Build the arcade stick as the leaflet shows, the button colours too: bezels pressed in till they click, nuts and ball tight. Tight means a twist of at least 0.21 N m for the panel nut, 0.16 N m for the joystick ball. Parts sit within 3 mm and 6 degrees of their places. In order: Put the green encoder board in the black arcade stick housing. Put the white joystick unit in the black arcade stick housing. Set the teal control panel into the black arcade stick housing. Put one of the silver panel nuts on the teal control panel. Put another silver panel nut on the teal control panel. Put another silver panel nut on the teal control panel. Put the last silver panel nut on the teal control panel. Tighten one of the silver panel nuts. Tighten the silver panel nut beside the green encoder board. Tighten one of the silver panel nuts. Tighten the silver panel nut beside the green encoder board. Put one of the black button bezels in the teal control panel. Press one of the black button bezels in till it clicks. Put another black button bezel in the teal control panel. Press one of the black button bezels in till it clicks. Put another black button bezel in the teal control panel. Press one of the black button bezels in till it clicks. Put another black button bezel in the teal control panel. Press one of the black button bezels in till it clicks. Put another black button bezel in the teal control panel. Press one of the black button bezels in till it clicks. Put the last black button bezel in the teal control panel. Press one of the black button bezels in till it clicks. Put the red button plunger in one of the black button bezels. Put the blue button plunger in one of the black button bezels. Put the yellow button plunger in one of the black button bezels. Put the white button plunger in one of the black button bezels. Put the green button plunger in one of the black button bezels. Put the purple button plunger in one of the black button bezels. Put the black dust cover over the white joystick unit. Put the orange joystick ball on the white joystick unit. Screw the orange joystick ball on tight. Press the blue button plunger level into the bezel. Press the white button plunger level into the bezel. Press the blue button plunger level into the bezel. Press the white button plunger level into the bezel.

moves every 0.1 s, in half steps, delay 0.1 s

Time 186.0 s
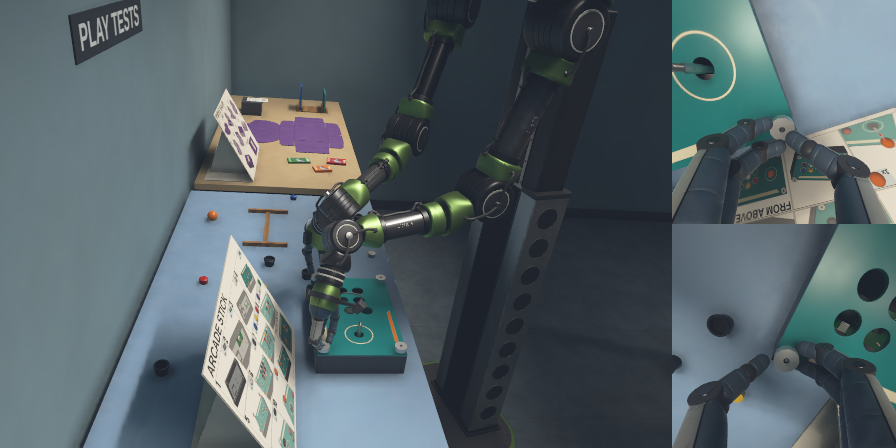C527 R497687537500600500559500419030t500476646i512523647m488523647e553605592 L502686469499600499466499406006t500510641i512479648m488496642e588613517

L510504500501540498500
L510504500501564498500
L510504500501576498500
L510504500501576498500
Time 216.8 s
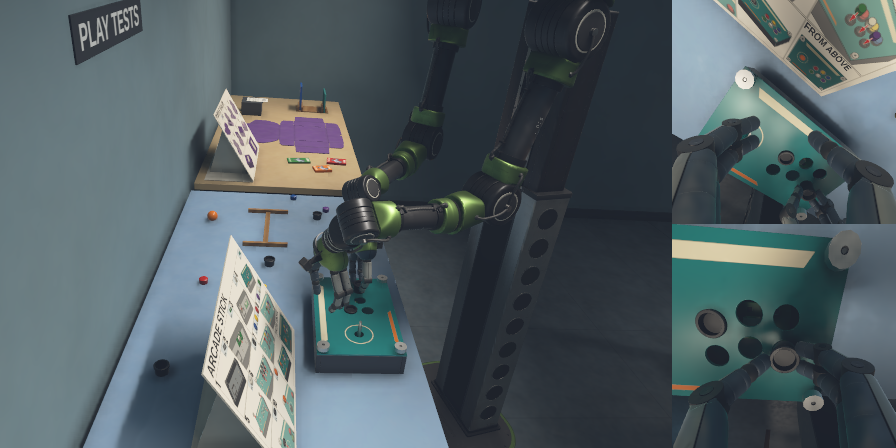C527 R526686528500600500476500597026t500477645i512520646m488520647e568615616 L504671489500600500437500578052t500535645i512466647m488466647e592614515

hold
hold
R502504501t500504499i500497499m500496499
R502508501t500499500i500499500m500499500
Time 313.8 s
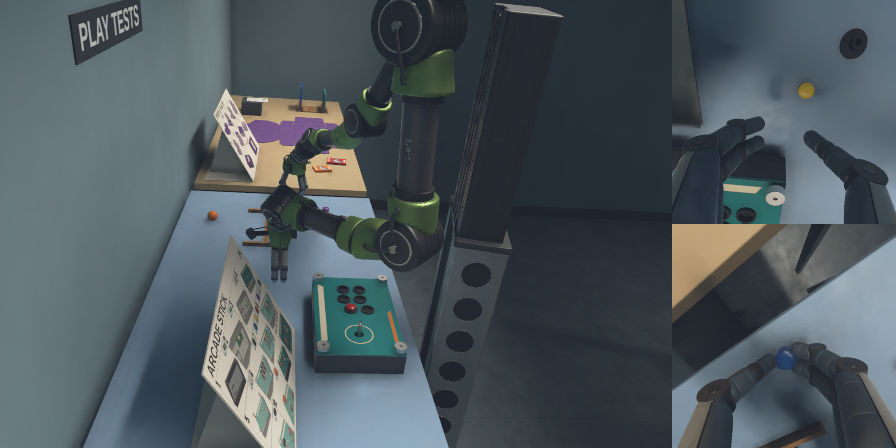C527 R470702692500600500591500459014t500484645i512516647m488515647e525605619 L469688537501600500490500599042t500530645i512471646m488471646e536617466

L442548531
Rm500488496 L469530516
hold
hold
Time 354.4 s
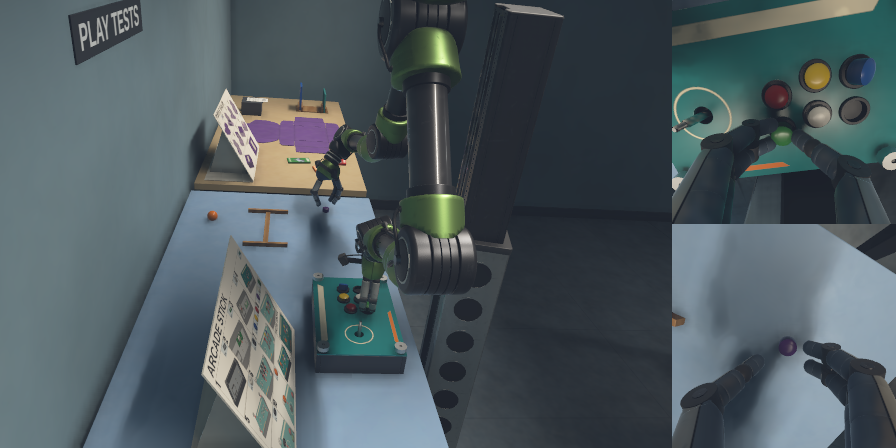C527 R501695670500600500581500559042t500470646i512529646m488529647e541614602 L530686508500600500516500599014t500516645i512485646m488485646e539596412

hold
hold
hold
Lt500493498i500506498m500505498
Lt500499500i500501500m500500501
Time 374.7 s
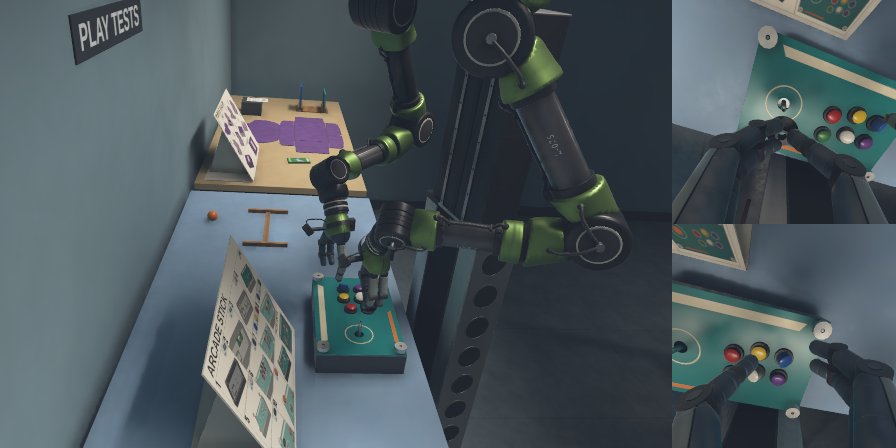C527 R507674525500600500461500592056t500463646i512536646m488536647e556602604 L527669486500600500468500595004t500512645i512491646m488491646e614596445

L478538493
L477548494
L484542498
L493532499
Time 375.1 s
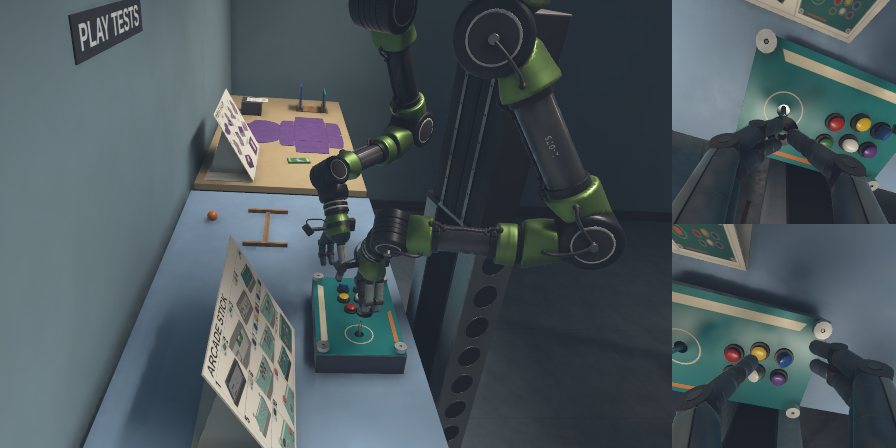C527 R507674525500600500461500592056t500463646i512536646m488536647e556602604 L525674485500600500468500595004t500512645i512491646m488491646e611599449

L497524498
L500518497
L500514500
hold
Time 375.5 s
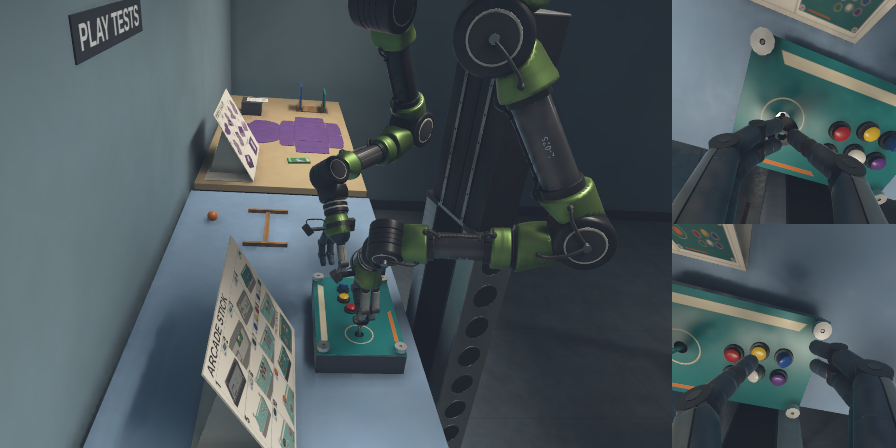C527 R507674525500600500461500592056t500463646i512536646m488536647e556602604 L524678485500600500468500595004t500512645i512491646m488491646e610600450

hold
hold
hold
L500506500
L501514498
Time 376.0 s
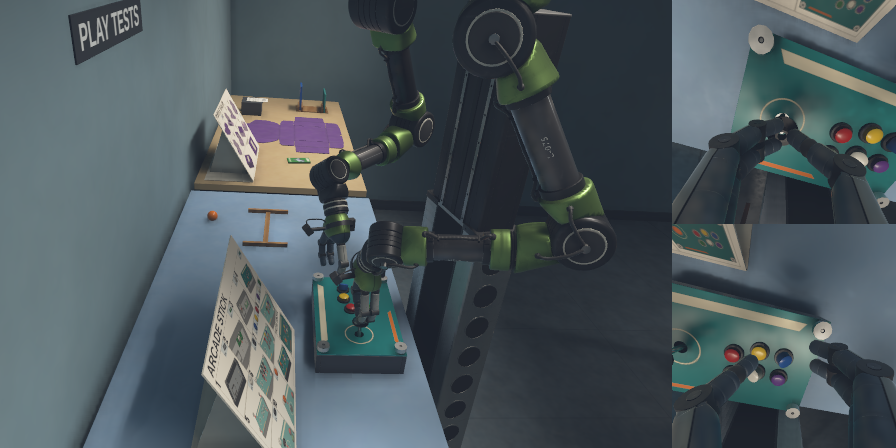C527 R507674525500600500461500592056t500463646i512536646m488536647e556602604 L524679485500600500468500595004t500512645i512491646m488491646e610600449

L500524500
L500528500
L500530500
L498530499
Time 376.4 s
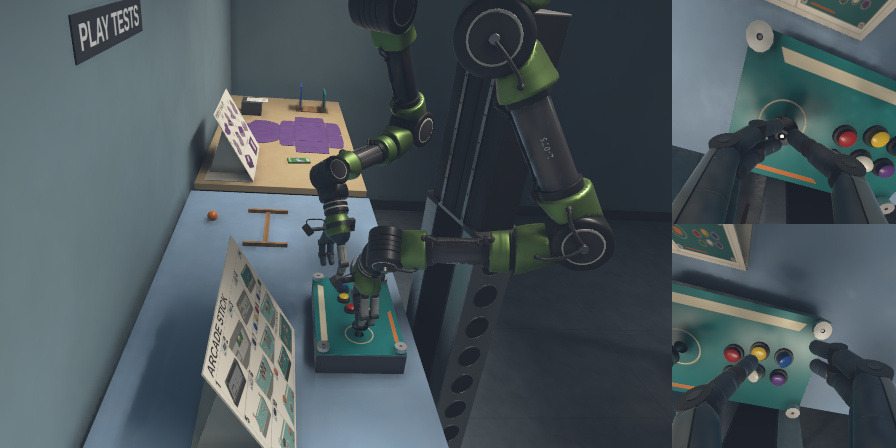C527 R507674525500600500461500592056t500463646i512536646m488536647e556602604 L524683485500600500468500595004t500512645i512491646m488491646e609600450

L498526499
L500520500
L500512500
L500506500
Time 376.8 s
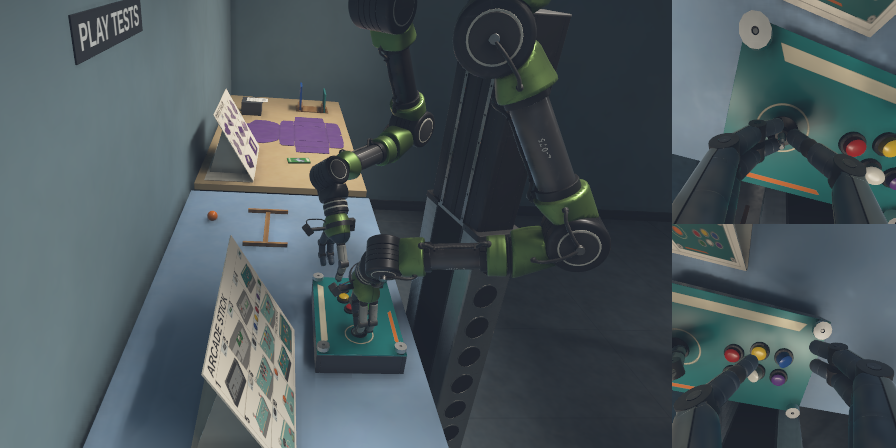C527 R507674525500600500461500592056t500463646i512536646m488536647e556602604 L524686485500600500468500595004t500512645i512491646m488491646e608601450

hold
hold
hold
Lt500497499i500503499m500503499
Lt500499500i500501500m500501500
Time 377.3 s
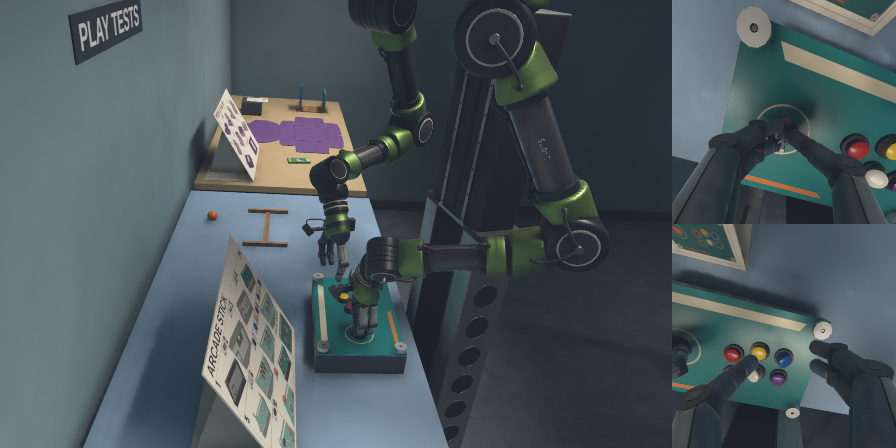C527 R507674525500600500461500592056t500463646i512536646m488536647e556602604 L524687485500600500468500595004t500512645i512491646m488491646e608601450

Lt500502500i500498500m500498500
Lt500503500i500497500m500497500
Lt500504500i500496500m500496500
Lt500505500i500493500m500494500
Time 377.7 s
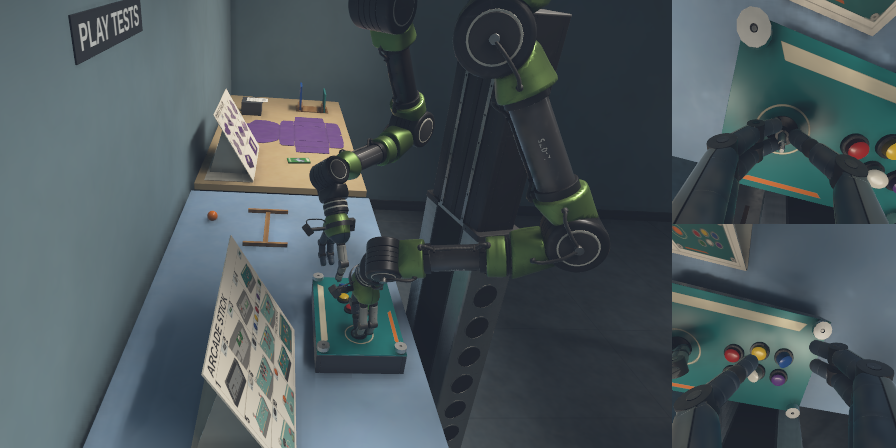C527 R507674525500600500461500592056t500463646i512536646m488536647e556602604 L524687485500600500468500595008t500514645i512489646m488489646e608601450

Lt500503500
Lt500502500m500496500
hold
hold
hold
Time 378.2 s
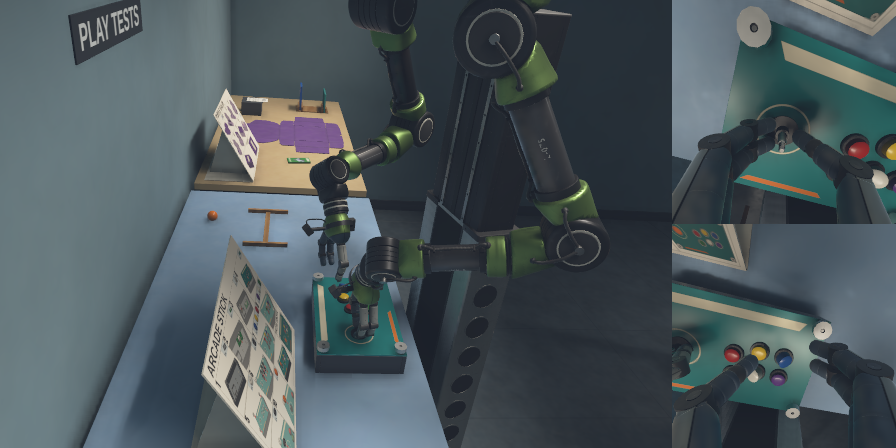C527 R507674525500600500461500592056t500463646i512536646m488536647e556602604 L524687485500600500468500595018t500518645i512483646m488483646e608601450

hold
R483500505 L500484500
R463500511 L500466500
R437500521 L500446500
R419500530 L497434498
R410500539 L479426488500494500500
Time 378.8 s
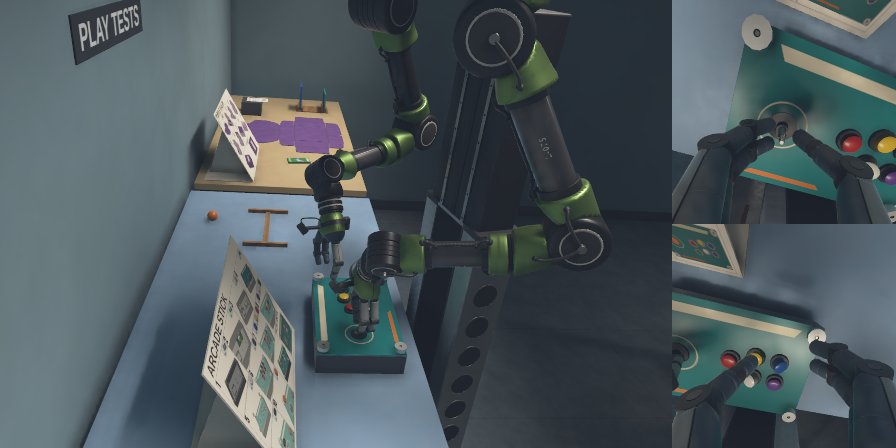C527 R501674527500600500461500592056t500463646i512536646m488536647e560604594 L524682485500600500468500595018t500518645i512483646m488483646e610600450

R408500545 L459420478500486500500
R409500550 L437414467500480500500
R410502556 L421408458500478500500
R411502560 L411404452498478499500
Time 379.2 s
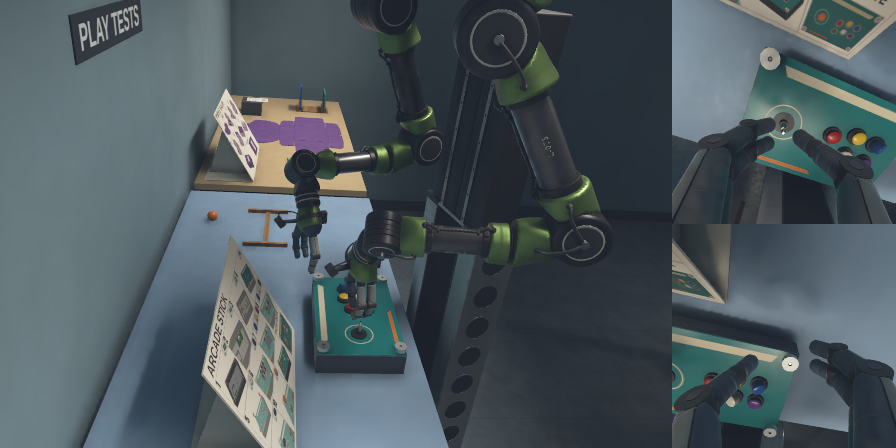C527 R486674534500600499461501592056t500463646i512536646m488536647e559609578 L518668481499600500462499592018t500518645i512483646m488483646e608602458

R415502562 L407406446498478499500
R416502564 L405408442498480499500
R419502563 L406412438500482500500
R420502564 L404418434500484500500
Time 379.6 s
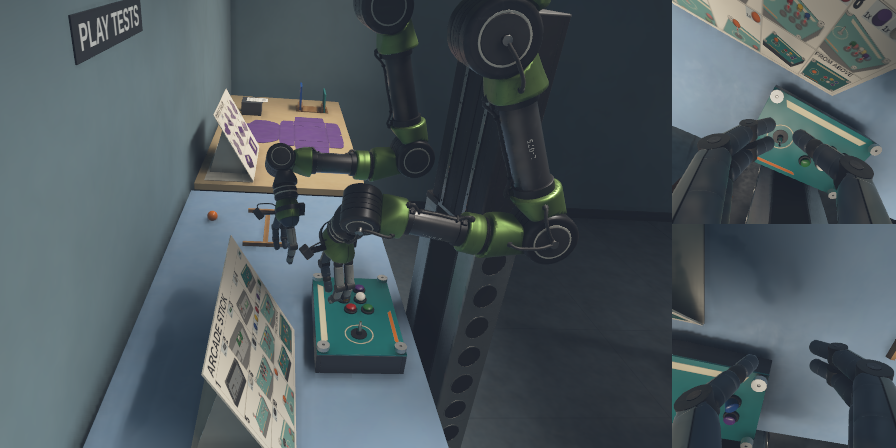C527 R474674543500600499461501592056t500463646i512536646m488536647e552612570 L504655474500600500452500588018t500518645i512483646m488483646e598607465

R422502566502502501500 L403422433500486500500
R424502570502516501500 L401428429498488499500
R425504571502530501500 L399432427498490499500
R427504575501544498500 L399438422498492499500
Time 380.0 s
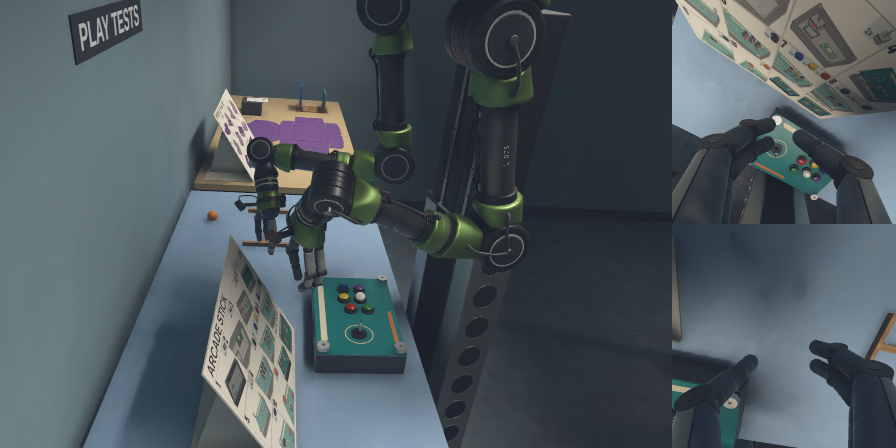C527 R459675555500600499464501593056t500463646i512536646m488536647e538616565 L486641461500600500444500583018t500518645i512483646m488483646e572616465

R430504575501548498500 L398444419
R432504576502550501500 L398452413
R432506576502550501500 L397462411
R433506577502550501500 L399472409499502502500
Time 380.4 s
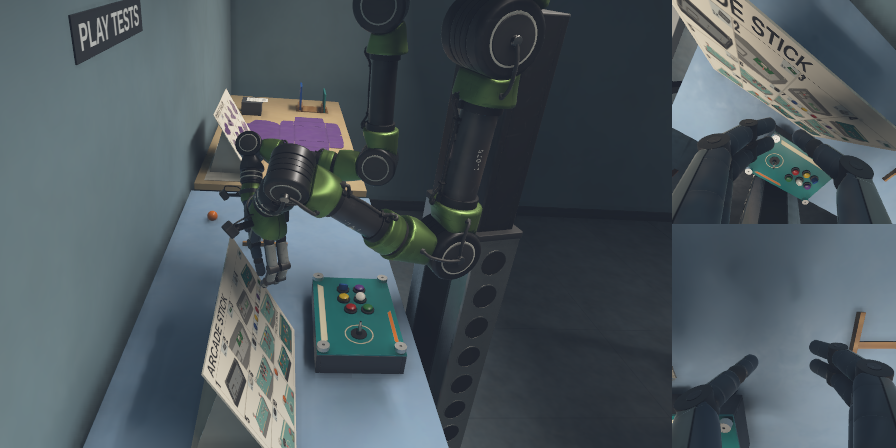C527 R448676567501600499490501600056t500463646i512536646m488536647e528617565 L469632448501600500442500581018t500518645i512483646m488483646e548616458

R435508579502550501500 L400484405499506502500
R438508581502548501500 L403498400499510502500
R440508582502548501500 L407514398500516500500
R440508582502550501500 L417534398500520500500
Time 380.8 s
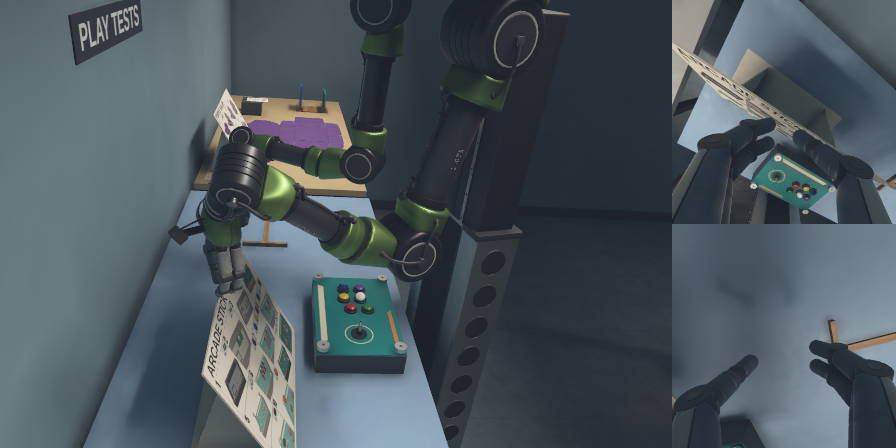C527 R438677578500600499515501599056t500463646i512536646m488536647e522617567 L454630435500600500444500583018t500518645i512483646m488483646e534613451

R441510583502550501500 L426552397499524502500
R444512583502550501500 L442574403499528502500
R445512584502550501500 L454590410499532502500
R447514586502550501500 L471602421499534502500
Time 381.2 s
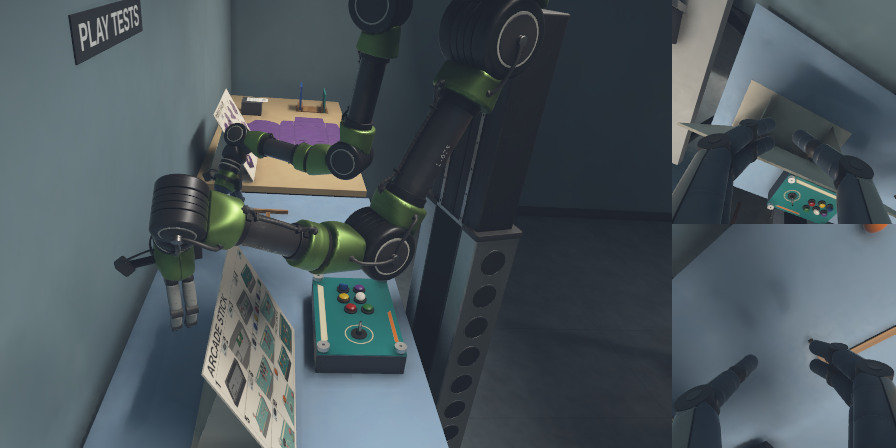C527 R427679593500600499545500589056t500463646i512536646m488536647e511616572 L440639416501600501456500590018t500518645i512483646m488483646e519606439

R449514587502550501500 L484604433499534502500
R452516589502548501500 L496590451499528502500
R455518589502548501500 L502570466500520503500
R456520590502550501500 L503540480499512502500
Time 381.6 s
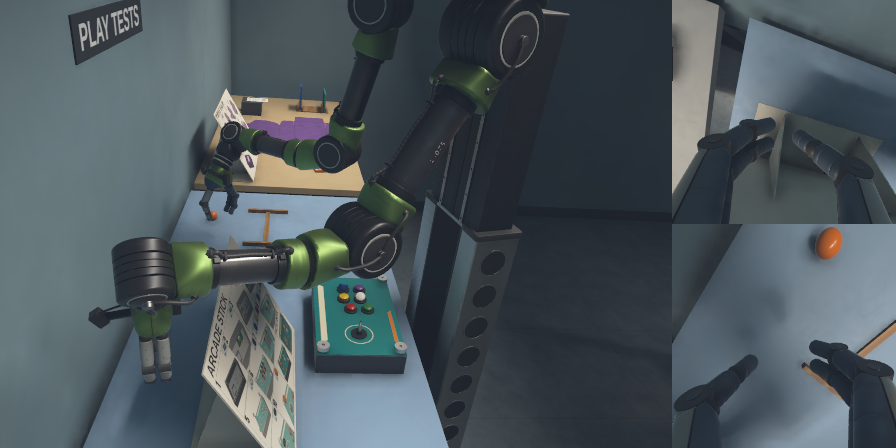C527 R419682606500600499565500576056t500463646i512536646m488536647e505615577 L437654406501600501472500596018t500518645i512483646m488483646e515602435

R460522591502550501500
R464524594502550501500
R468528592502548501500 L502500501
R473530591502548501500
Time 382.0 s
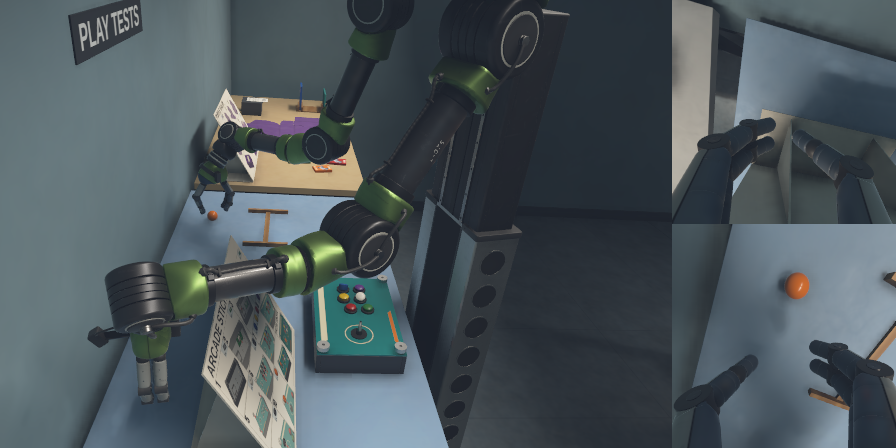C527 R411686623500600499586500551056t500463646i512536646m488536647e495611586 L437659403501600500477500597018t500518645i512483646m488483646e514601433

R478530585502550501500
R487526571502550501500
R492520552502548501500
R498512532502534501500
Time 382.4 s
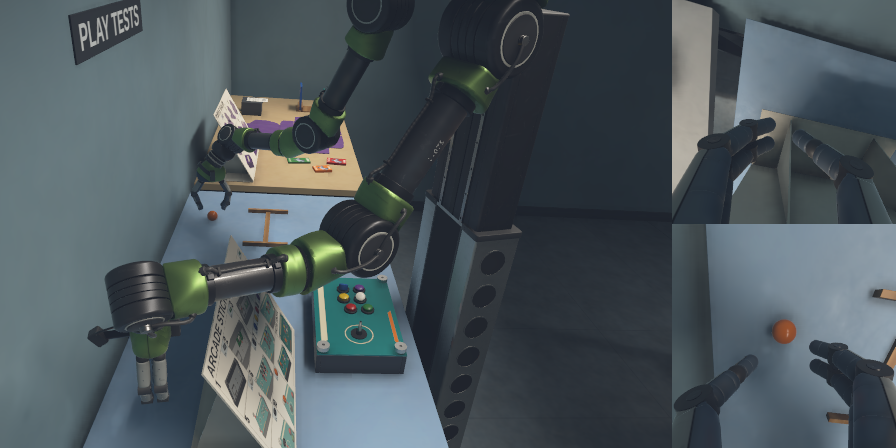C527 R407691636500600499597500526056t500463646i512536646m488536647e490607592 L437659404501600500477500597018t500518645i512483646m488483646e514601433

hold
hold
hold
hold
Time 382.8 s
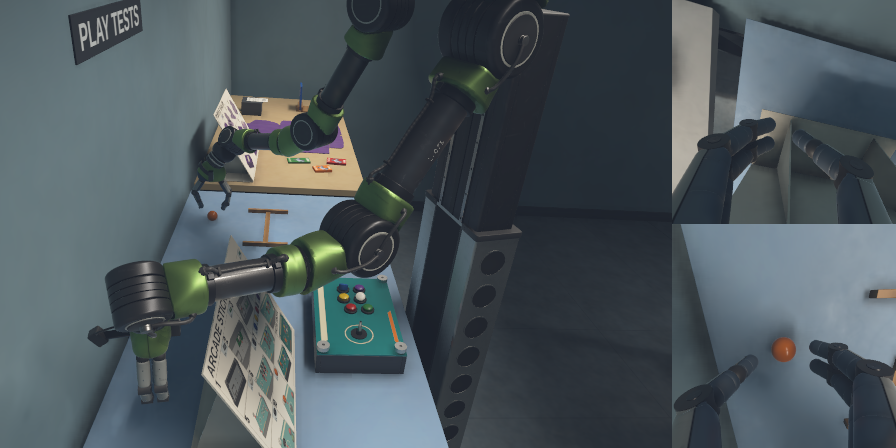C527 R407692639500600500599500514056t500463646i512536646m488536647e489607592 L437659404501600500477500597018t500518645i512483646m488483646e514601433

hold
hold
R504496498 L505498497
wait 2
R502496497
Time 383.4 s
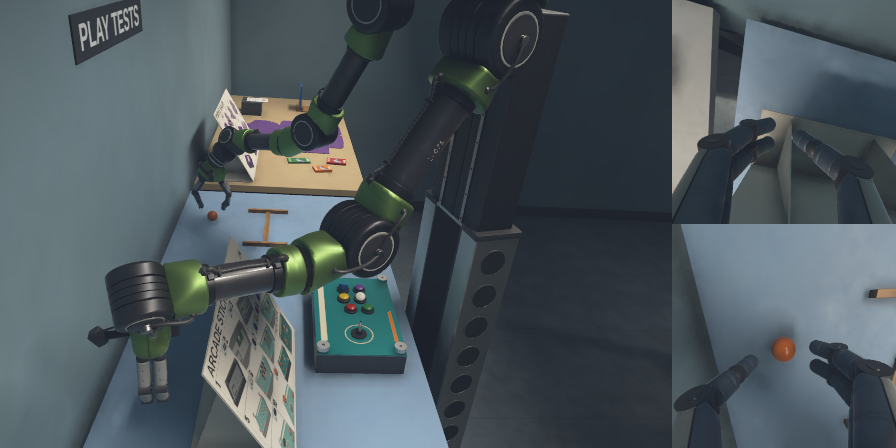C527 R407692639500600500599500515056t500463646i512536646m488536647e490607592 L437659403501600500477500597018t500518645i512483646m488483646e514601433

L503498500
hold
R503498500
R501502498t500505500i500495500m500495500
R498512493
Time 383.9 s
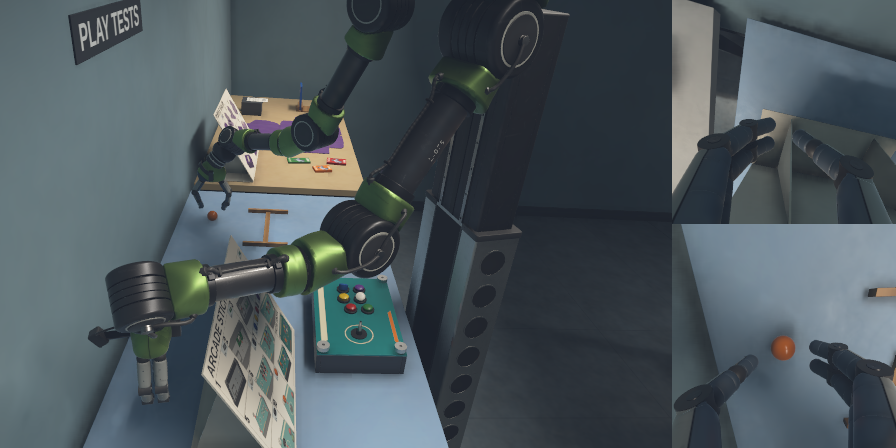C527 R407692639500600500599500515056t500463646i512536646m488535647e490607592 L437659403501600500477500597018t500518645i512483646m488483646e514601433

R496524492t500505500m500495500
R496540492t500506500i500495500m500495500
R500546497t500506499i500495500m500495499
R502540497t500506499i500495500m500494499
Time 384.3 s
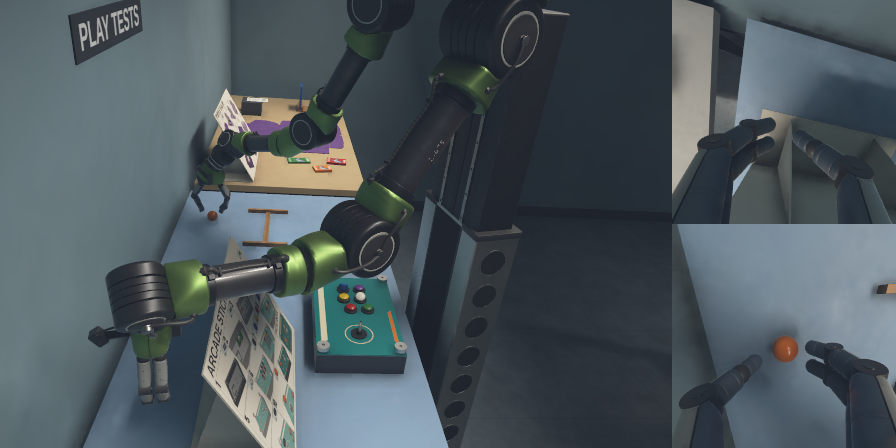C527 R406696638500600500599500515045t500468646i512531646m488531647e488606593 L437659403501600500477500597018t500518645i512483646m488483646e514601433

R503524500t500506500i500495500m500495500
Rt500505500i500495500m500496500
R503502500t500504500i500495500m500496500
Rt500505500i500495500m500495500
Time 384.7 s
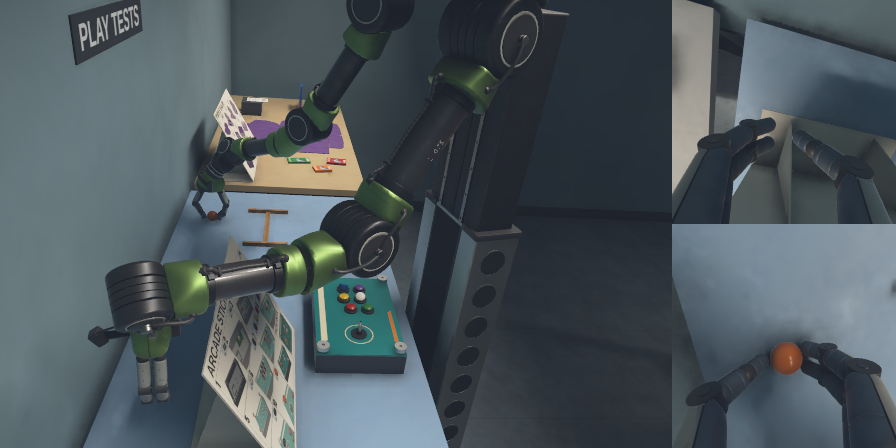C527 R406701638500600500599500515031t500476646i512524646m488524646e485604595 L437659403501600500477500597018t500518645i512483646m488483646e514601433

Rt500501500i500501500
Ri500501500m500496500
Rt500503499i500497500m500499500
Rt500509497i500493498m500496498
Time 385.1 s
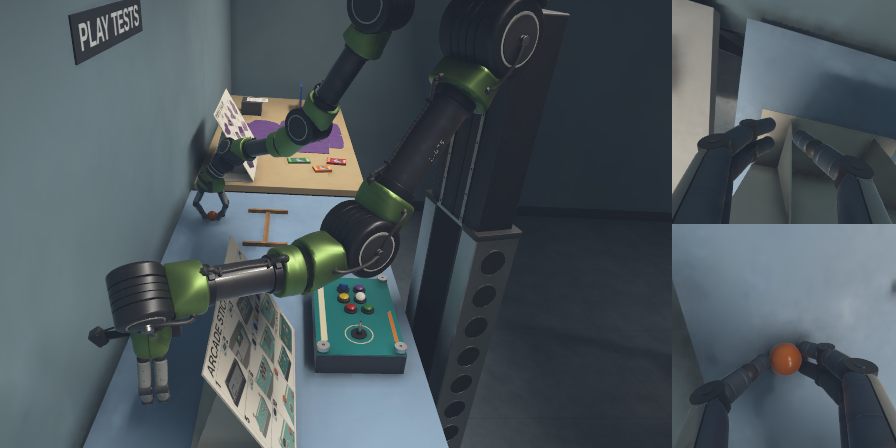C527 R406701638500600500599500515029t500477646i512524647m488521647e485604595 L437659403501600500477500597018t500518645i512483646m488483646e514601433

R503496500t500507498i500494499m500497499
R503482500t500508497i500494498m500495498
R502464497t500508497i500493498m500494498
R497438488500490500500t500509497i500492498m500493498
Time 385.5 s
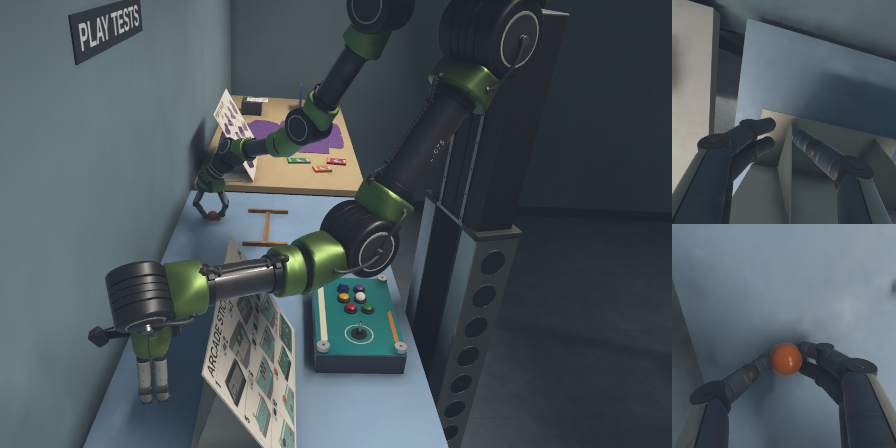C527 R406700638500600500599500515027t500479645i512523647m488522646e486605594 L437659403501600500477500597018t500518645i512483646m488483646e514601433

R492418471500482500500
R493400451500474500500m500492498
R502392433500470500500t500510497i500490497
R517394414498468499500t500511497m500490497
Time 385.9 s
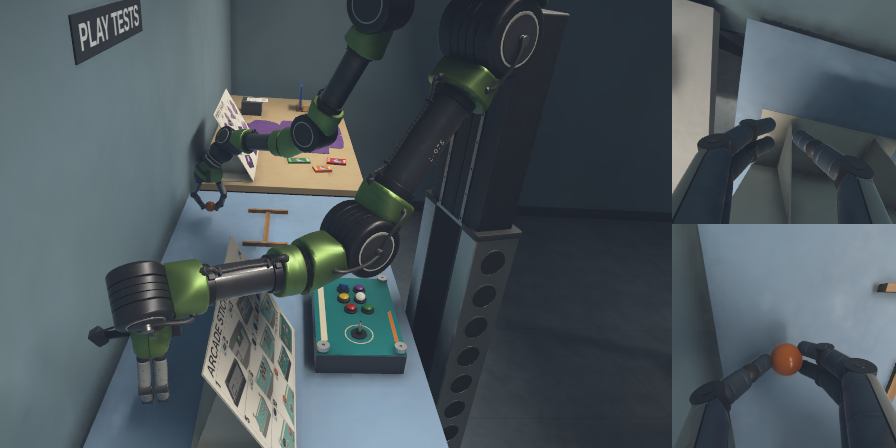C527 R405687633499600500597500524026t500479645i512523647m488521646e492609588 L437659403501600500477500597018t500518645i512483646m488483646e514601433

R530400404498468499500i500489497
R542412393498470499500
R552422390498470499500
R560432387498470499500t500512496
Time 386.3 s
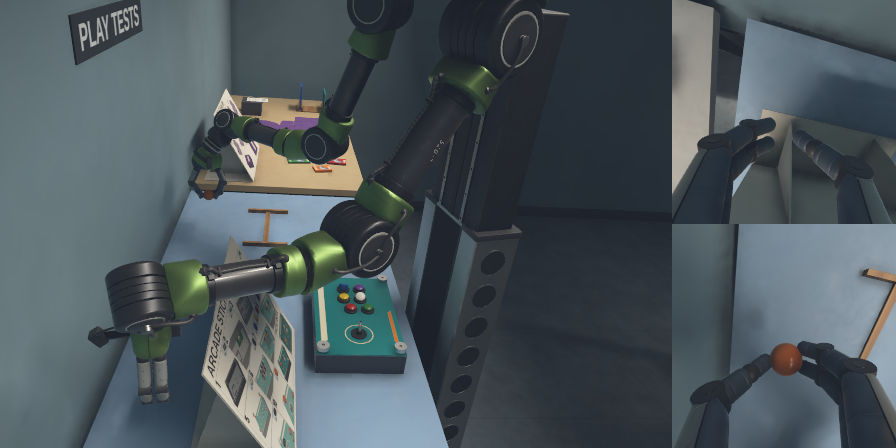C527 R409671617499600500591500541026t500479645i512523647m488521646e501614579 L437659403501600500477500597018t500518645i512483646m488483646e514601433

R564440385498468499500
R569446384498468499500
R574452382498468499500
R576458382498468499500
